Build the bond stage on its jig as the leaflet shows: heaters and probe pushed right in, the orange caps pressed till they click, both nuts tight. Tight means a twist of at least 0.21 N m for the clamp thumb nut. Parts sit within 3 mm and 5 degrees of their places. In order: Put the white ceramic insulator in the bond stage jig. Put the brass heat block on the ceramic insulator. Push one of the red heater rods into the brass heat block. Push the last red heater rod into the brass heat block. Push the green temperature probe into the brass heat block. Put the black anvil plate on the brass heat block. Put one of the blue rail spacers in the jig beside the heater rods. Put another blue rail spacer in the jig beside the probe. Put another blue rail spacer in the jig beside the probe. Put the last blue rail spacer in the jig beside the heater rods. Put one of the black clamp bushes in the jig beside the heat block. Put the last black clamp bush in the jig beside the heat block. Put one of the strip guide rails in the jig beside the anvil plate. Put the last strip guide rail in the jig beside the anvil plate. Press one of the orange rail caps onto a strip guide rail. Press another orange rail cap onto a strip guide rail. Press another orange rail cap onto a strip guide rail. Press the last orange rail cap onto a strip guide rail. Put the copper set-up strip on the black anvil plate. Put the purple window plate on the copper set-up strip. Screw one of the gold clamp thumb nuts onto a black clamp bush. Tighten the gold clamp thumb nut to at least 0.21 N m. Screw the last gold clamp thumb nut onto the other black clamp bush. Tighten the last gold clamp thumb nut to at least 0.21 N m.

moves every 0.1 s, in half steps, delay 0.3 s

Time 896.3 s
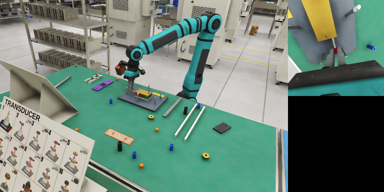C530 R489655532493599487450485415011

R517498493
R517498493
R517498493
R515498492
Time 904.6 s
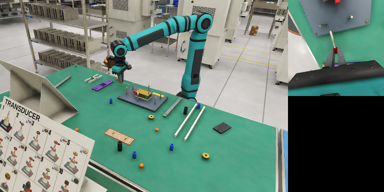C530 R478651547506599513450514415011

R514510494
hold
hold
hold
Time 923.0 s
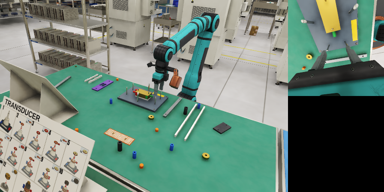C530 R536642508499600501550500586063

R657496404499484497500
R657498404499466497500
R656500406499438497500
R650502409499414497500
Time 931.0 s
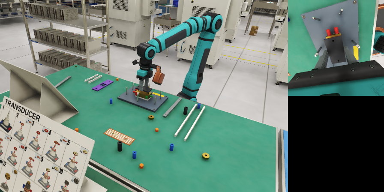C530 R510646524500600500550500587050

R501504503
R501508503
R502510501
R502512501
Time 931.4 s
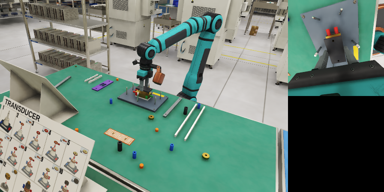C530 R510647524500600500550500587050

R502512501
R502516501
R501522503
R502496501
hold
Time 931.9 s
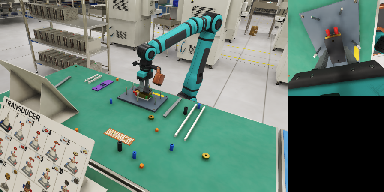C530 R510648524500600500550500587050

hold
R501492503
hold
hold
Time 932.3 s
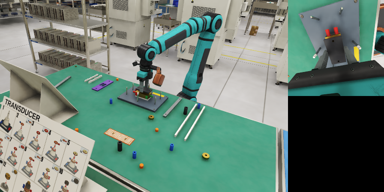C530 R510649524500600500550500587050

R504496502
R504498500
hold
R497498501
R496496503
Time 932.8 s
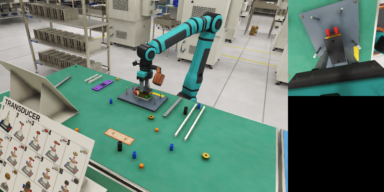C530 R510648524500600500550500587050

R502496505
R504496504
R503498499
hold
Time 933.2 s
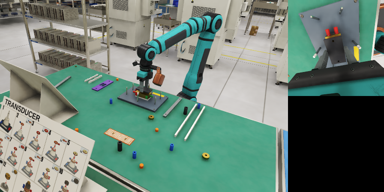C530 R510648524500600500550500587050

R499498502
hold
R502498505
R502502501
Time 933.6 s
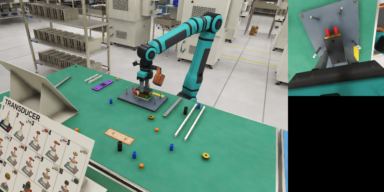C530 R510649524500600500550500587050

R502506501
R502510501
R502516501
R502520501
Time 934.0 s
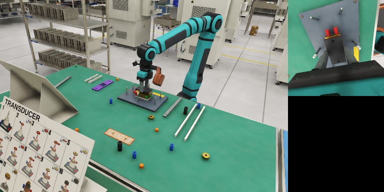C530 R510649524500600500550500587050

R502496501
hold
hold
hold
hold
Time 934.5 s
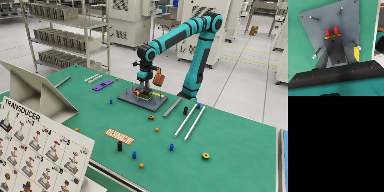C530 R510649524500600500550500587050

hold
R502496501
R504498500
R503498499
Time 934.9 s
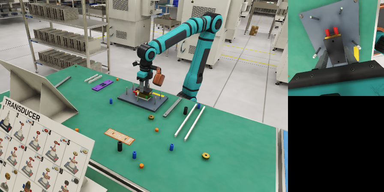C530 R510649524500600500550500587050

R497498501
hold
R500496504
R504496504
R504496500
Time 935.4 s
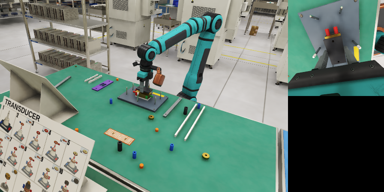C530 R510649524500600500550500587050

R501498498
R499498502
hold
R500498504
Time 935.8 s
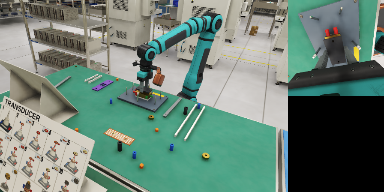C530 R510649524500600500550500587050

R502502501
R502506501
R502510501
R504514502
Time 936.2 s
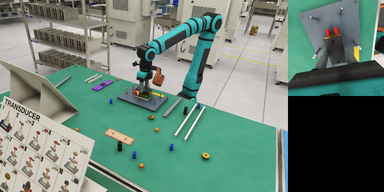C530 R510649524500600500550500587050

R504514500
hold
hold
hold
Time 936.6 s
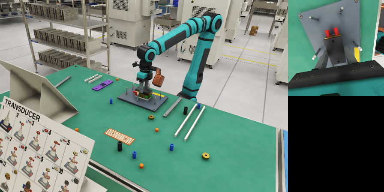C530 R510651524500600500550500587050

R502496501
R502488501
R502478501
R504468502
R504466502
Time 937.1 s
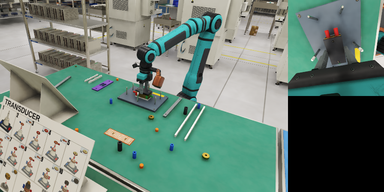C530 R510652524500600500550500587050

R502472501
R502480501
hold
hold
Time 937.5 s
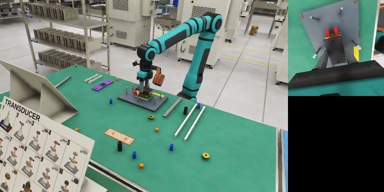C530 R510648524500600500550500587050

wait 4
R499500502501500503500
R499502502
R499508502
R501510503
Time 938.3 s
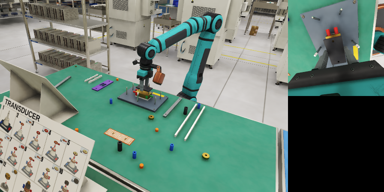C530 R510647524500600500550500587050

R501512503
R502512501
R502512501
R502512501
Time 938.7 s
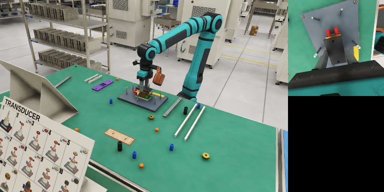C530 R510648524499600501550500587050

R502514501
R502514501
R502512501
hold
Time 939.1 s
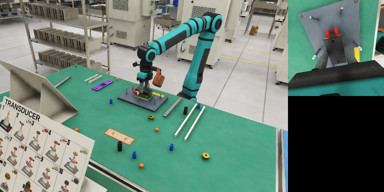C530 R510651524499600501550500587050

hold
hold
R502496501
hold
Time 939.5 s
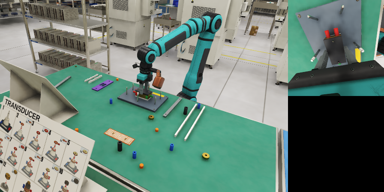C530 R510652524499600501550500587050

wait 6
R502498501500500500514
R502498501500500500507
hold
hold
R501496503
R501484503
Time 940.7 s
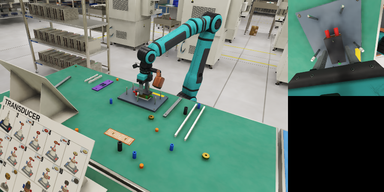C530 R510652524499600501550500587057

R501466503
R490440497500502500500
R473418491498506499500
R436414477498512499500
R397424464498518499500
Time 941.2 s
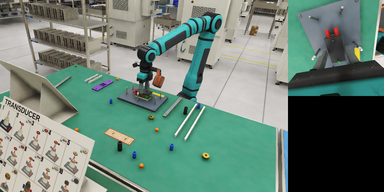C530 R510649524499600501550500587057

R363448452500522500500
R344470445500526500500
R335494441500526500500
R335516441500526500500
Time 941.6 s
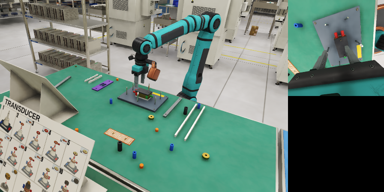C530 R497637520500600500556500583057

R354544448500524500500
R380568458499518502500
R419572473499512502500
R454564484
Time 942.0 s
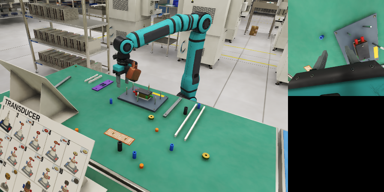C530 R473638511501600500567499574057

R481544493
R495528497
hold
hold
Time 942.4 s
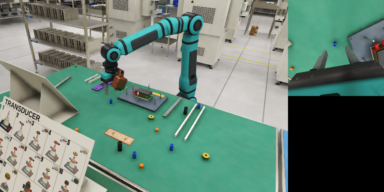C530 R463648507500600500571499571057

hold
hold
hold
R501496503500500500472
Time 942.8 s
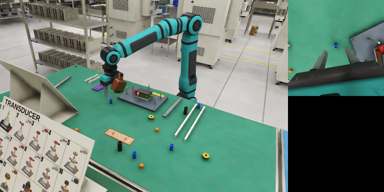C530 R462650507500600500571500571057

hold
hold
R502498501
R502504501
R500514500
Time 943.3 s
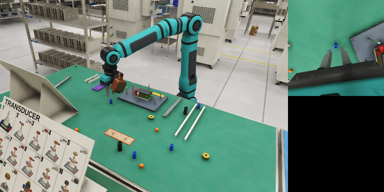C530 R462650507500600500571500571029

R500526500
R500534500
R502536501
R502536501
R502532501
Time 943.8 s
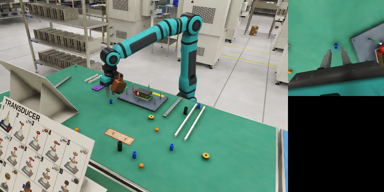C530 R462653507500600500571500571029

R502528501
R501520503
hold
hold
